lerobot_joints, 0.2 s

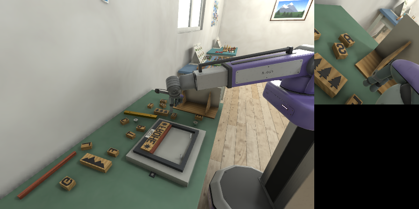R joints -6 79 117 -37 -90 108, 632 -54 81, 0 -2 -100, -15 -99 2, 67, tips 15 7 122, 24 89 123, 7 89 123, -8 31 78, -18 32 70. Torso joints 714. Base. Camera 609 737 536, 13 -87 -48, -99 -15 -1
{"j1.pos": -6.0, "j2.pos": 79.0, "j3.pos": 116.6, "j4.pos": -36.8, "j5.pos": -89.9, "j6.pos": 108.5, "grip.pos": 72, "thumb_x.pos": 15.5, "thumb_y.pos": 6.8, "thumb_z.pos": 122.1, "index_x.pos": 23.9, "index_y.pos": 89.4, "index_z.pos": 122.8, "middle_x.pos": 6.6, "middle_y.pos": 89.0, "middle_z.pos": 122.8, "ring_x.pos": -8.3, "ring_y.pos": 30.9, "ring_z.pos": 78.1, "little_x.pos": -18.3, "little_y.pos": 32.4, "little_z.pos": 70.2, "t1.pos": 713.5, "forward.pos": 0.0, "left.pos": 0.0, "turn_left.pos": 0.0}

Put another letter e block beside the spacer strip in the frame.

{"j1.pos": -3.6, "j2.pos": 78.4, "j3.pos": 127.3, "j4.pos": -35.1, "j5.pos": -92.4, "j6.pos": 112.6, "grip.pos": 73, "thumb_x.pos": 15.5, "thumb_y.pos": 6.5, "thumb_z.pos": 122.1, "index_x.pos": 23.9, "index_y.pos": 89.3, "index_z.pos": 122.9, "middle_x.pos": 6.5, "middle_y.pos": 88.4, "middle_z.pos": 122.8, "ring_x.pos": -8.4, "ring_y.pos": 30.6, "ring_z.pos": 77.6, "little_x.pos": -17.6, "little_y.pos": 31.9, "little_z.pos": 70.7, "t1.pos": 713.5, "forward.pos": -0.1, "left.pos": 0.0, "turn_left.pos": 0.0}
